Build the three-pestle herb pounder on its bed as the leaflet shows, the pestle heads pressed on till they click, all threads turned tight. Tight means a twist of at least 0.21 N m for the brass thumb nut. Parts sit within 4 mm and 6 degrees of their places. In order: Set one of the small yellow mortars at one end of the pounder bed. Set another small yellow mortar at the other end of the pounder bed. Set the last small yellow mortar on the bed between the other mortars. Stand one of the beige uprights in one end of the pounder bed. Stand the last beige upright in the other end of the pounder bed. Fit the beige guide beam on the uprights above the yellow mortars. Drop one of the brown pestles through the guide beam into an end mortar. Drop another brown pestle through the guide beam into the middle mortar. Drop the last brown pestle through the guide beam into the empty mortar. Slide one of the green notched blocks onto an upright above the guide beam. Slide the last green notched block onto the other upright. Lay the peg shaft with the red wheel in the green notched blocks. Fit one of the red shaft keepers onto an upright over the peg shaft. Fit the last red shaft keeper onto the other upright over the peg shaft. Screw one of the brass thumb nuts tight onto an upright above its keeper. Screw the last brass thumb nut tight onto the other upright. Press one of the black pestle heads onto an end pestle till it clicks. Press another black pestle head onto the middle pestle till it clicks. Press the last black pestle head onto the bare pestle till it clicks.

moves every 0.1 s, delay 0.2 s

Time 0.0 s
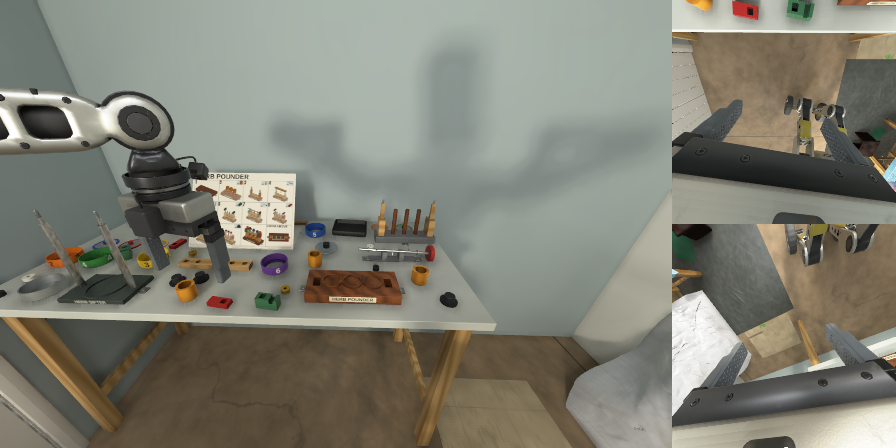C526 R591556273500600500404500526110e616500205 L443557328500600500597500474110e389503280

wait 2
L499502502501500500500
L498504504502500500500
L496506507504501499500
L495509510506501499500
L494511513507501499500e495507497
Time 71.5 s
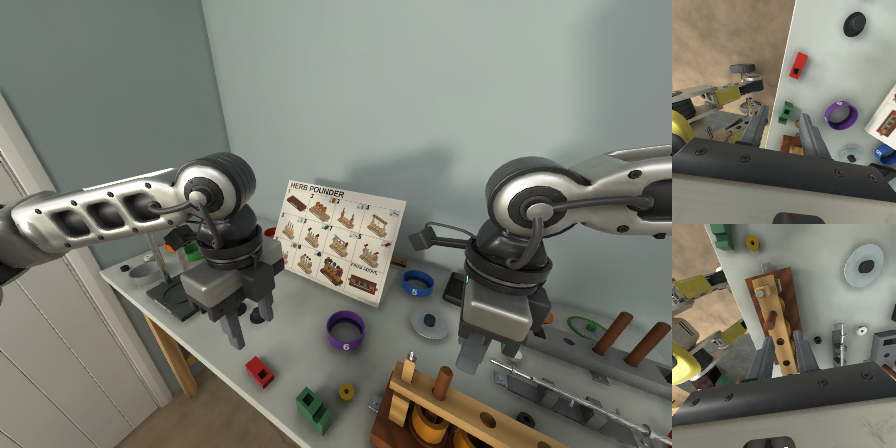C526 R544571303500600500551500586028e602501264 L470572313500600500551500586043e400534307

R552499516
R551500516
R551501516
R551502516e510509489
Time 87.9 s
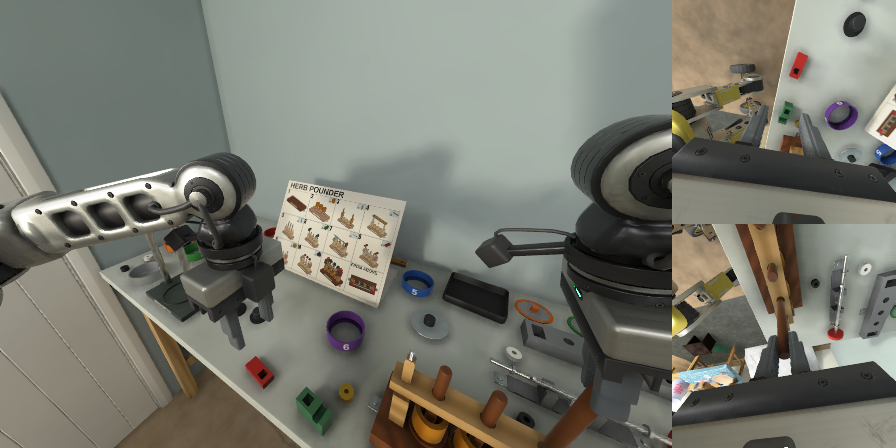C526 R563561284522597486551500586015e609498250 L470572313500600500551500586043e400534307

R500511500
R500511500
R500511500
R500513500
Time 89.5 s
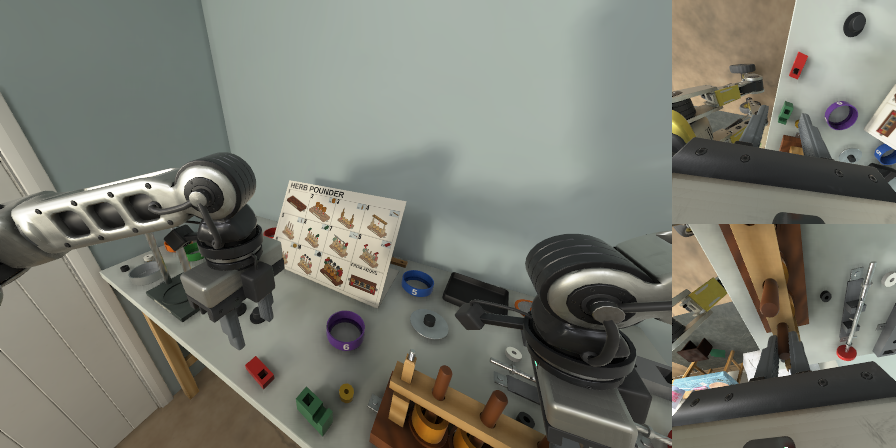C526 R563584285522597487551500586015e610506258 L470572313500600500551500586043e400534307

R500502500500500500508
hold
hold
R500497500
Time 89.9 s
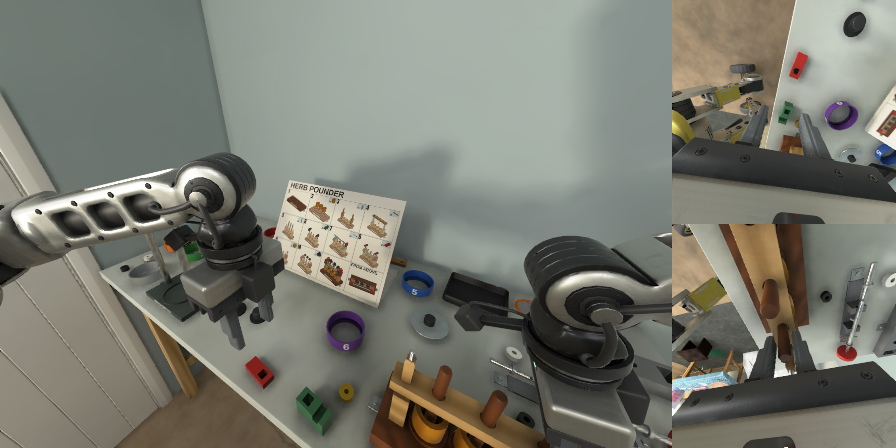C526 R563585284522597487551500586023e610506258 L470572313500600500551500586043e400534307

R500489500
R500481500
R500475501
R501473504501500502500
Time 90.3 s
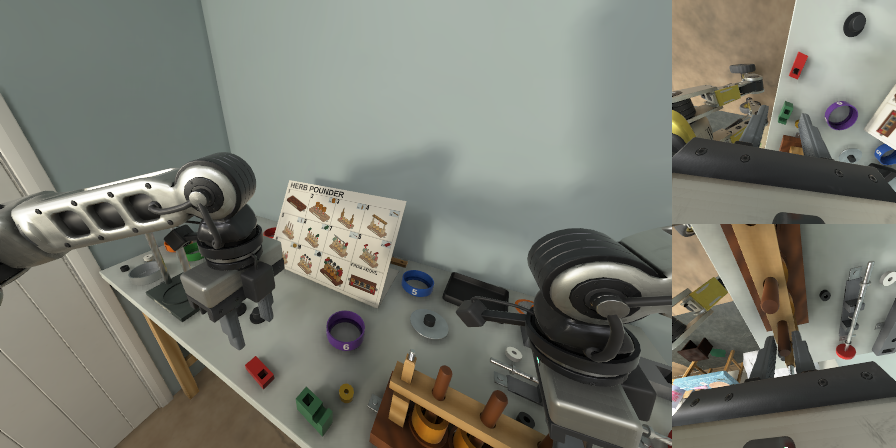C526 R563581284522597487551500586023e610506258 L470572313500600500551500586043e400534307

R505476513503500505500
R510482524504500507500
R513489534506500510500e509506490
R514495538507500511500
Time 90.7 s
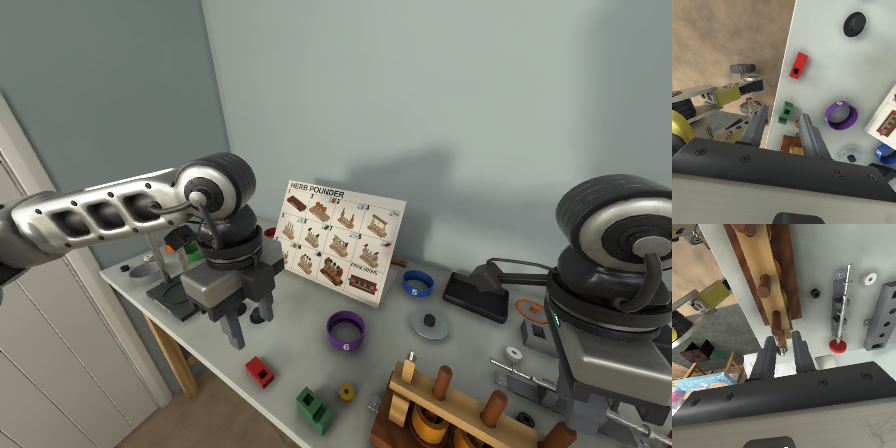C526 R564571288517598490551500586023e612503253 L470572313500600500551500586043e400534307

R513501533506500510500
R510506525504500507500
R506508516503500504500
R502507508502500502500
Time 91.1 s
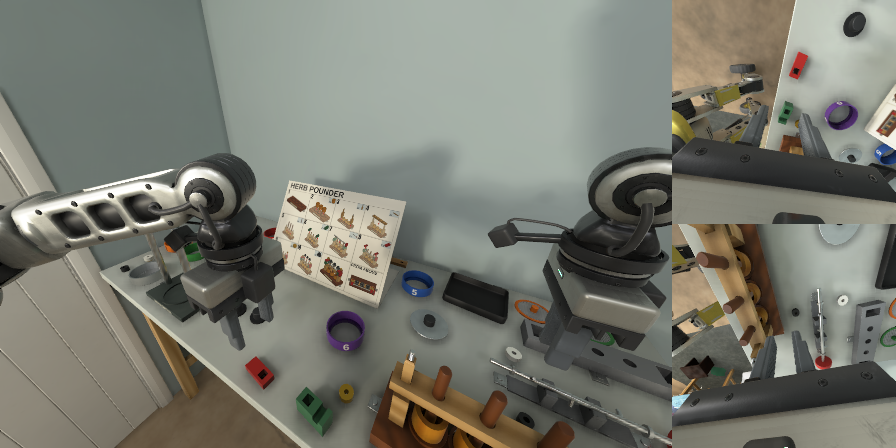C526 R570570303503600498551501586023e615508250 L470572313500600500551500586043e399534307

R501504502
hold
hold
hold
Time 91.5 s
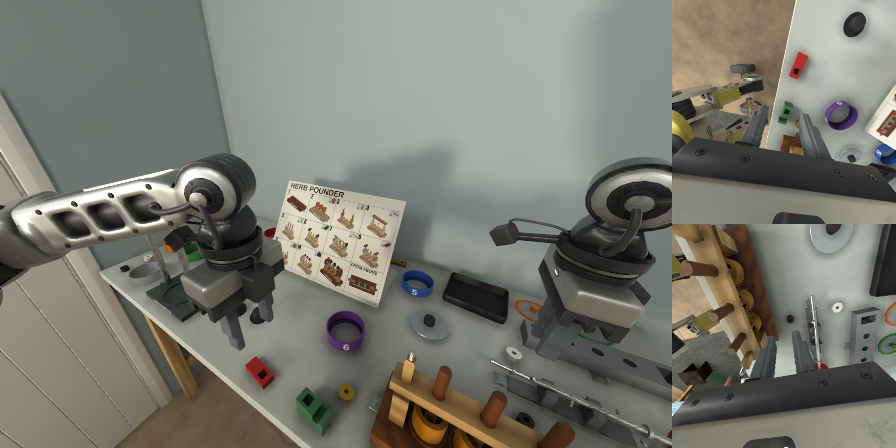C526 R571572306500600500551500586023e616510250 L470572313500600500551500586043e399534307

B500500502
B500500507
B500500515
B500500523
R499500500 L499500500 B500500531
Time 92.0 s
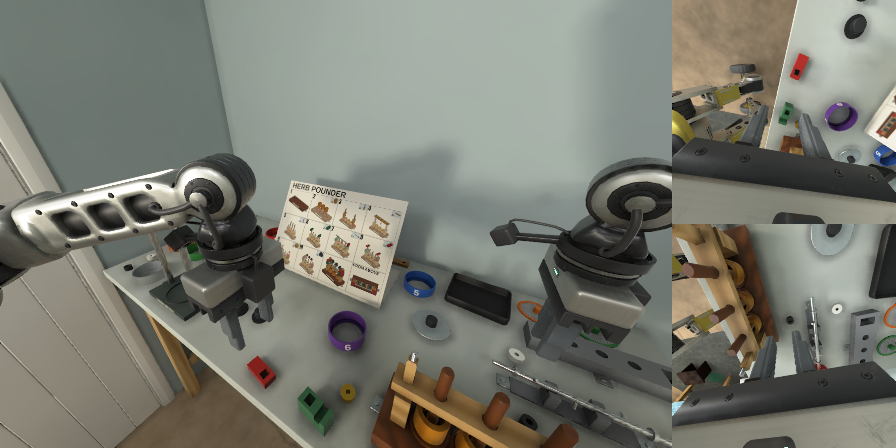C526 R571572306500600500551500586023e616510249 L470572313500600500551500586043e400534307

B500500538
R499500501 B500500545
B500500552
B500500558
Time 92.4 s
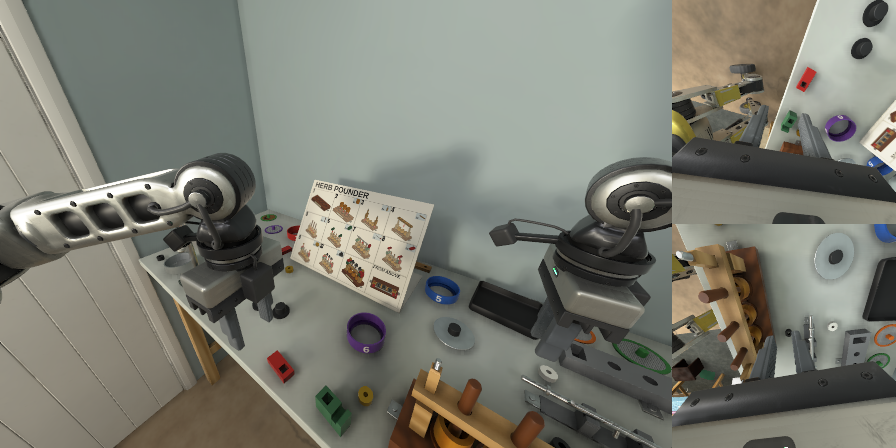C526 R571572306500600500551500586023e617510248 L469572313500600500551500586043e401534308

L499500500 B500500564
B500500569
B500500573
R499500500 B500500576
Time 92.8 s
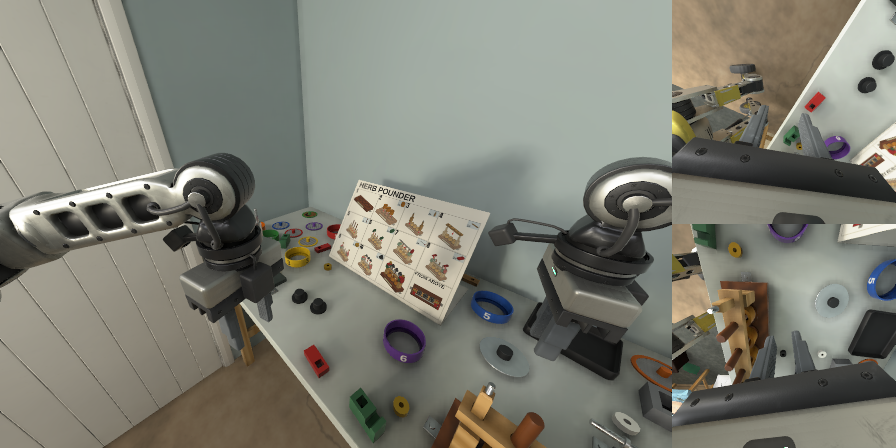C526 R571572306500600500551500586023e617510247 L469572313500600500551500586043e401534309

B500500579
B500500581
R500500500 B500500583
B500500584
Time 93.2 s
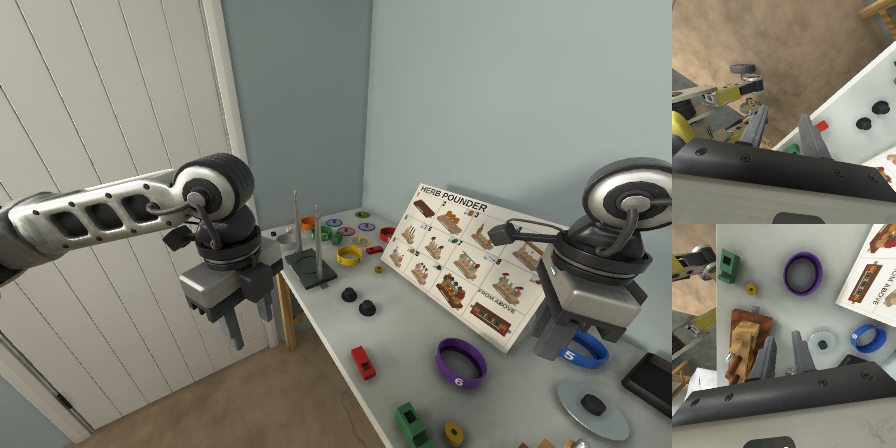C526 R571572306500600500551500586023e617510247 L469572313500600500551500586043e402534309

B500500584
B500500582
B500500580
B500500578
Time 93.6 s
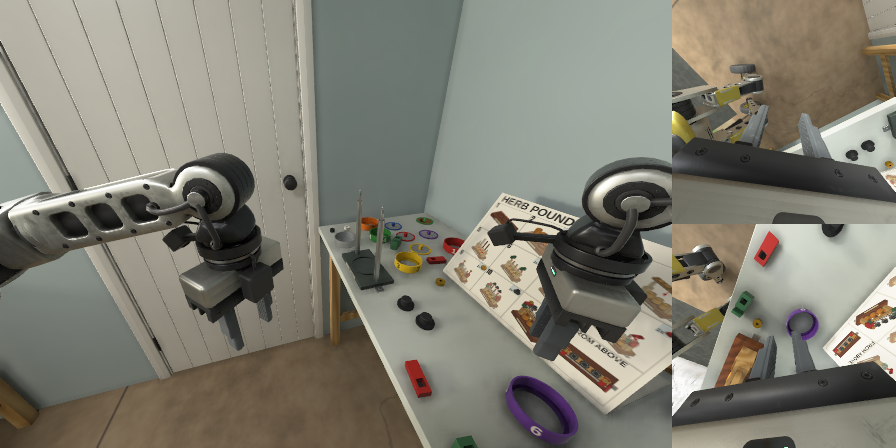C526 R571572306500600500551500586023e617510247 L469572313500600500551500586043e402534309

B500500575
B500500571
B500500567
B500500562
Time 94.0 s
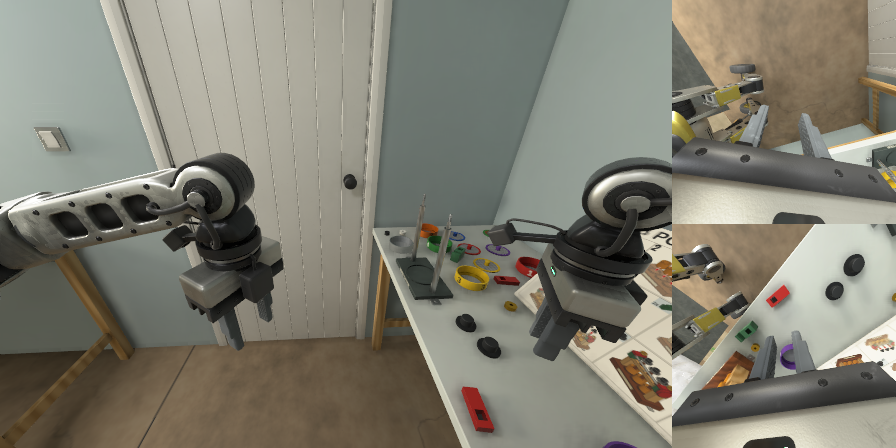C526 R571572306500600500551500586023e617510247 L469572313500600500551500586043e401534309

B500500556
B500500549
R501500499 B500500542
L501500500 B500500535
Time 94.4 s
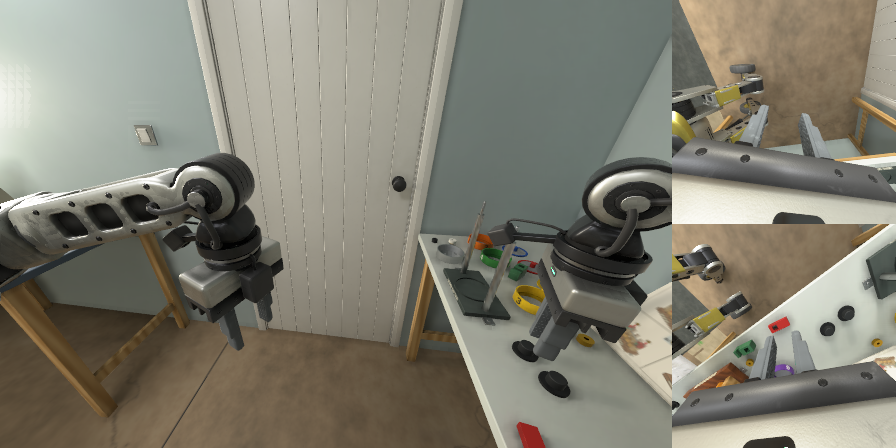C526 R571572306500600500551500586023e617510248 L469572313500600500551500586043e401534308

B500500528
B500500520
B500500512
R501500500 L501500500 B501500505
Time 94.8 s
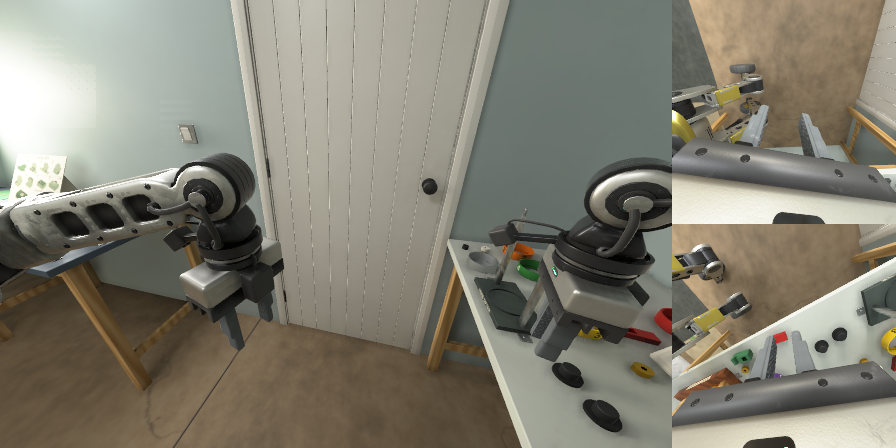C526 R571572306500600500551500586023e617510249 L469572313500600500551500586043e400534307

B507500501
B518500500
B530500500
B542500501
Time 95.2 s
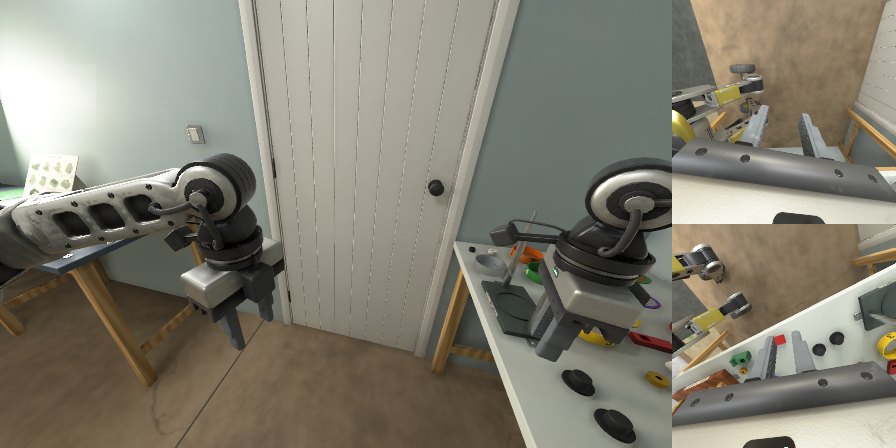C526 R571572306500600500551500586023e616510250 L470572313500600500551500586043e399534306

B551500501
B558500501
B562500501
B565500502
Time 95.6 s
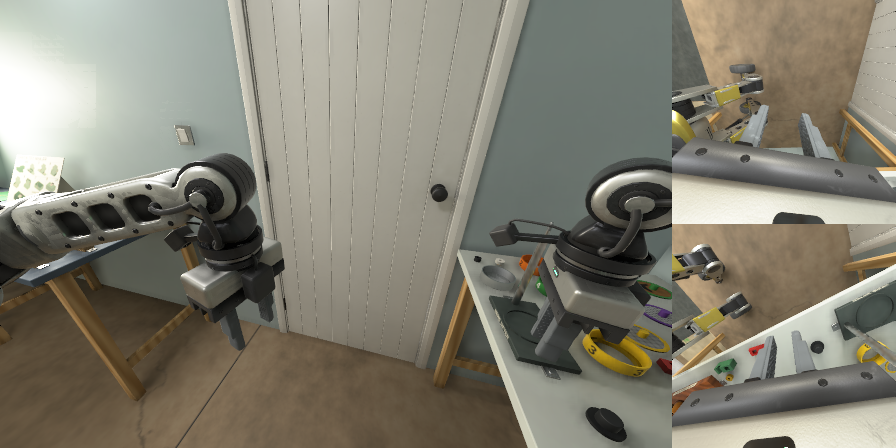C526 R571572306500600500551500586023e616510247 L470572313500600500551500586043e399534304

B565500502
B563500501
B558500501
B551500501
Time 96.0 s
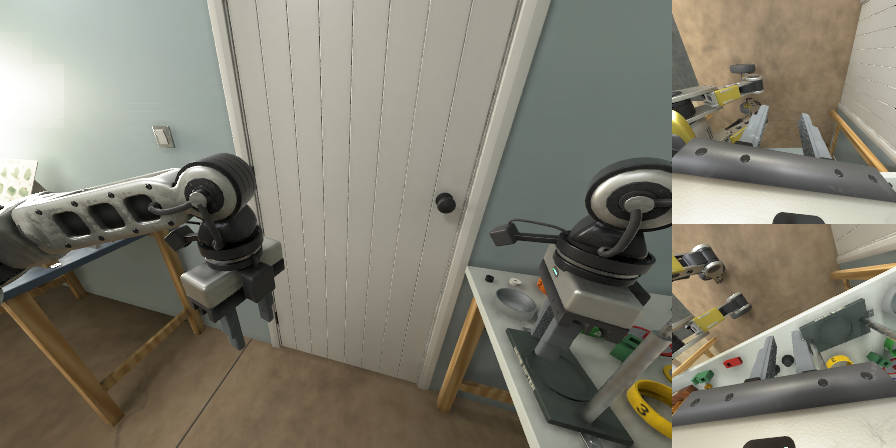C526 R571572306500600500551500586023e615510246 L470572313500600500551500586043e399534303

B542500501
B532500501
B521500500
B509500500
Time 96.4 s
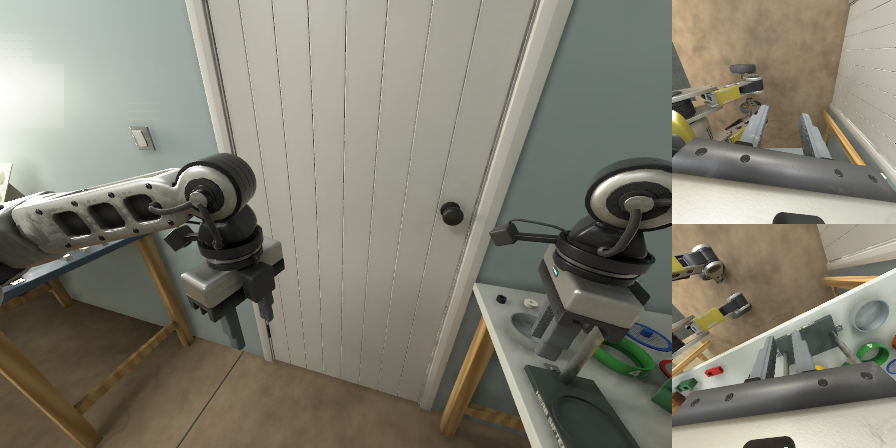C526 R571572306500600500551500586023e616510248 L470572313500600500551500586043e399534305

hold
hold
R501489500500501500540 B501500500
R504478501500502500540
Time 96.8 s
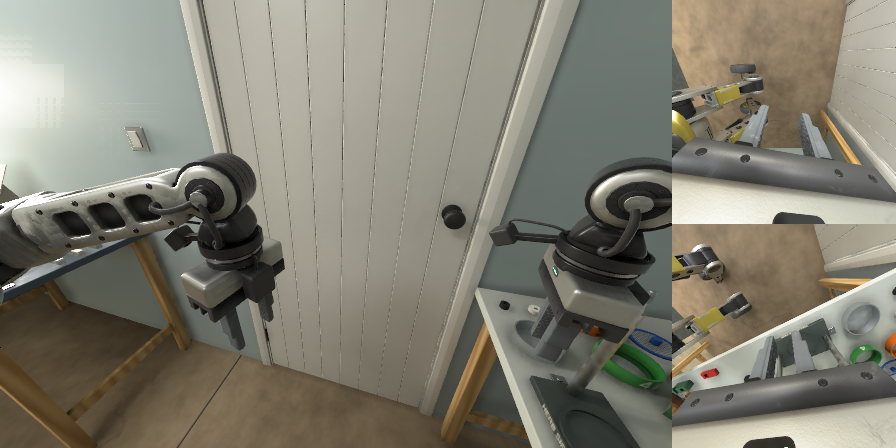C526 R571572306500600500551500586023e616510250 L470572313500600500551500586043e400534307

R511468501500503500531
R519462500500504500500
R529462500500505500500
R537467501500505500500
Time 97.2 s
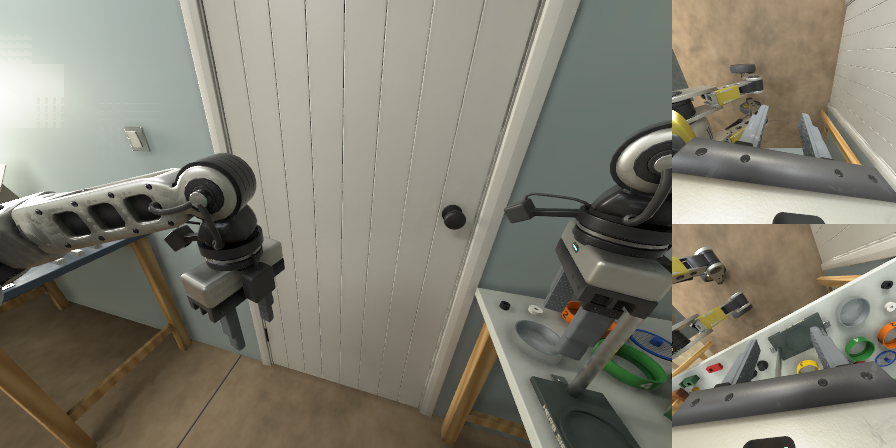C526 R575562306500600500554500584074e616508248 L470572313500600500551500586043e400534307

R544473501500506500500e504498485
R548479501500506500500e504499487
R550487502500507500500
R552494502500507499500
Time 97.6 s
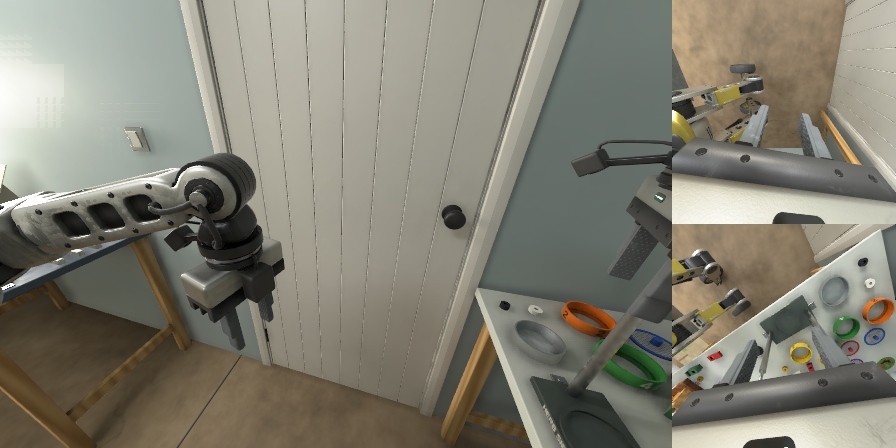C526 R591548306499600500561500579074e618507241 L470572313500600500551500586043e400534307

R553502501499507499500
R552507501500507499500
R550514502500507500500
R548520502500507500500e503508499
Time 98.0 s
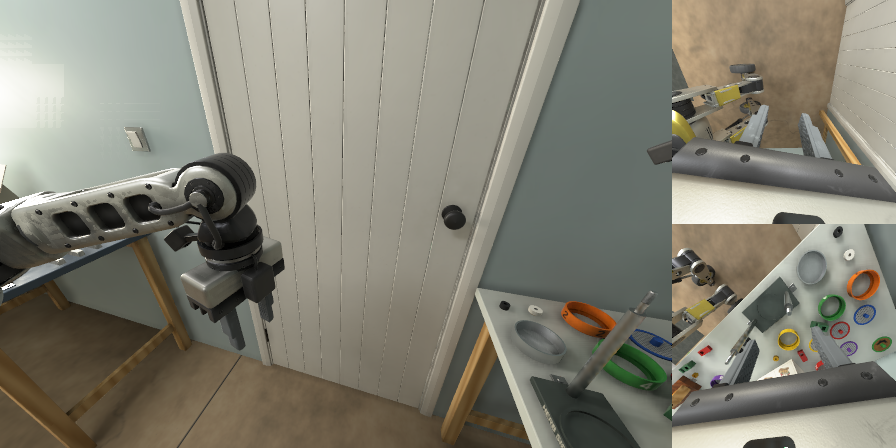C526 R614546307500600500569500572074e621510238 L470572313500600500551500586043e400534307

R545526502500508499500
R542530501500508499500
R538536501500507499500
R533541501501507499500
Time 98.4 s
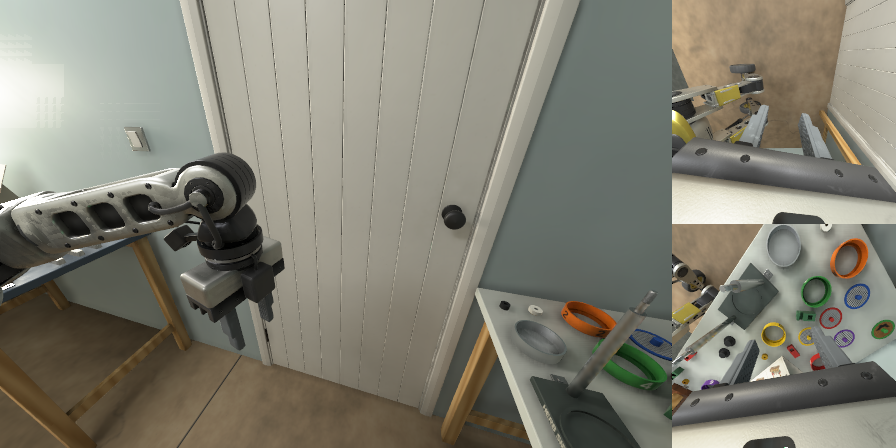C526 R634555308500600500577500564074e622513238 L470572313500600500551500586043e400534307

R528544501501507499500
R523547501500507500500
R518549501500506500500
R514550501500505500500
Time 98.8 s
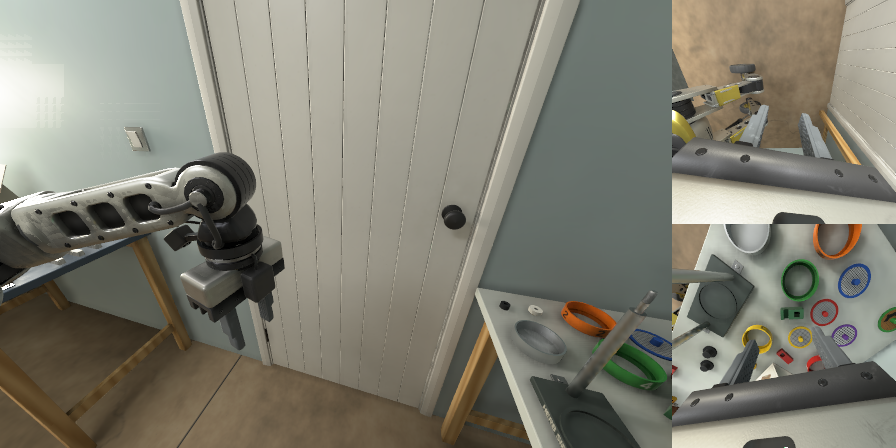C526 R648573308500600500583500556074e624520239 L470572313500600500551500586043e400534307

R510547500501505500500e501514506
R507544501501505499500
R504535501500504499500
R502526500500502500500
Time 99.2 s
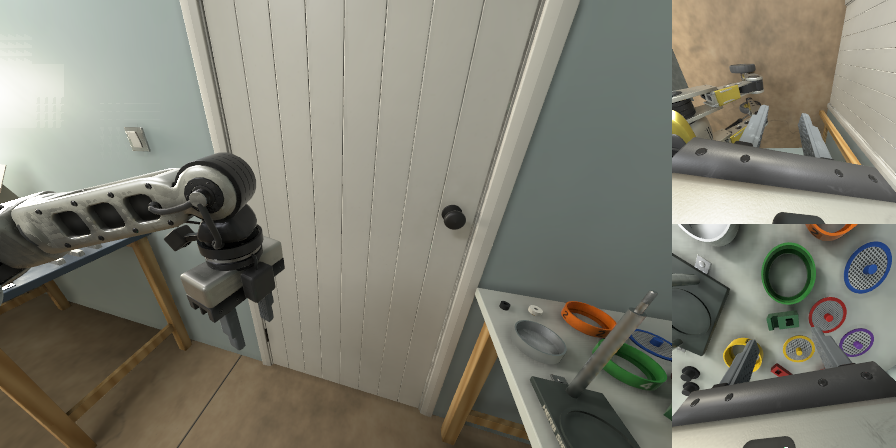C526 R653595308500600500587500549074e624528242 L470572313500600500551500586043e399534307

R501519500
R500516500500501500500
R499509500500501500500
R500503500
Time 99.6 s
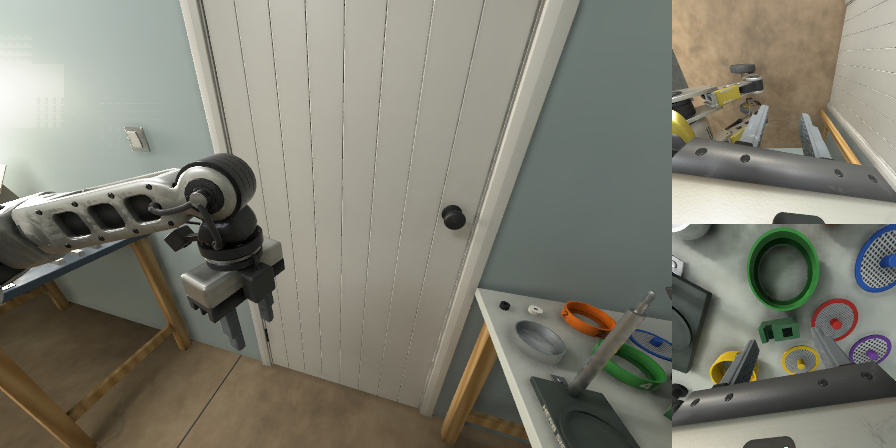C526 R654606308500600500589500546074e624533245 L470572313500600500551500586043e400534307

hold
hold
hold
R498499498500502500500
R496499496500503500500
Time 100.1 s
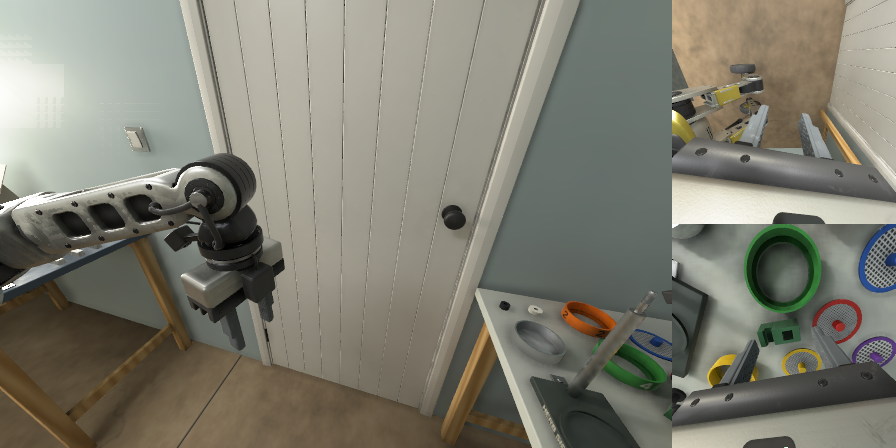C526 R654607308500600500589500545074e624534245 L470572313500600500551500586043e400534307

R497500496500503500500
R498501498500502500500
hold
R500500499
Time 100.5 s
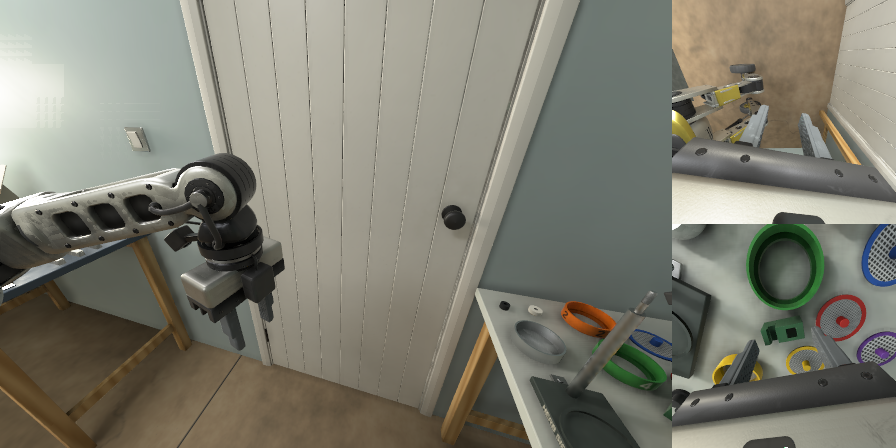C526 R653607307500600500591500542074e625533243 L470572313500600500551500586043e400534307

hold
hold
hold
R500507500
R500515500500501500500
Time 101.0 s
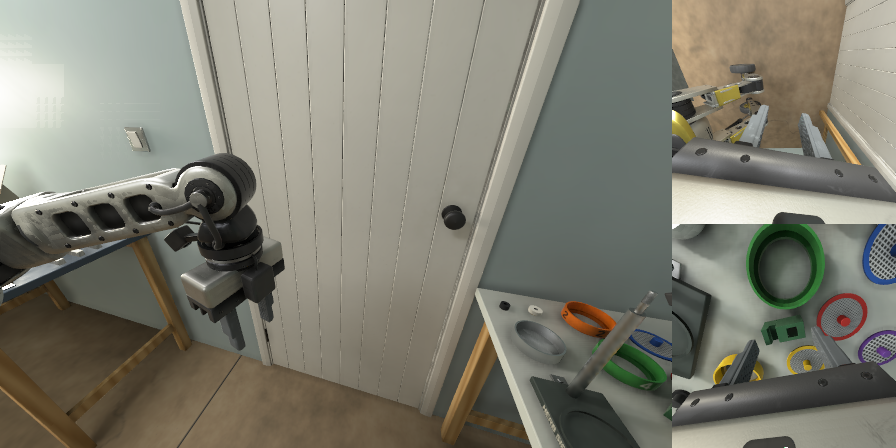C526 R653607307500600500591500542074e625533243 L470572313500600500551500586043e400534307

R500519500
R500518500
R500514501
R499509501
